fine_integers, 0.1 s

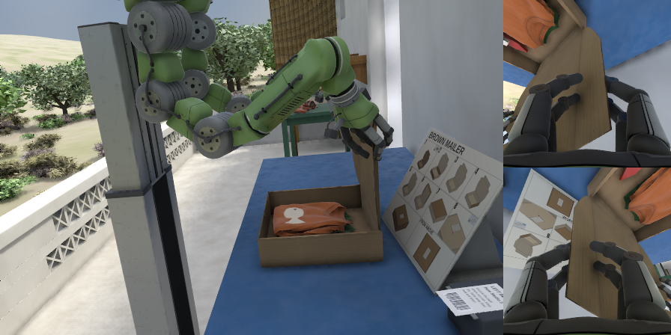R 542 -247 295, 39 36 -85, -68 74 0, 15, tips 18 -19 146, 18 12 144, -18 17 145, -18 -12 143. L 542 161 295, 40 -36 -84, 67 74 0, 18, tips 18 20 146, 18 -14 144, -18 -18 145, -18 13 144. Base. Camera 397 -1215 544, -14 95 -26, 99 11 -12
54157,-24689,29506,-9449,24300,2774,1499,1777,-1945,14594,1842,1154,14350,-1842,1733,14510,-1842,-1240,14341,54232,16122,29491,9388,24245,-2680,1810,1806,1994,14580,1842,-1416,14410,-1842,-1826,14521,-1842,1318,14356,0,0,0

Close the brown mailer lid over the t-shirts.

54097,-24781,29434,-9184,24417,2694,2252,1882,-2040,14590,1842,1889,14586,-1842,1936,14609,-1842,-1929,14586,54186,16199,29439,9140,24397,-2612,2401,1879,1963,14567,1842,-2009,14557,-1842,-2030,14620,-1842,1833,14581,0,1,0
